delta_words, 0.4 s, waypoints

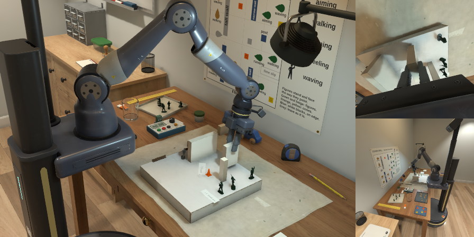R 206 726 1210, -18 98 -12, 57 0 -82, 19. Base. Camera 861, 1 45 89, 100 -2 0

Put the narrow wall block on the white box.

R right 1 down 8 away 1 tipaway 0 open 15 B500500500
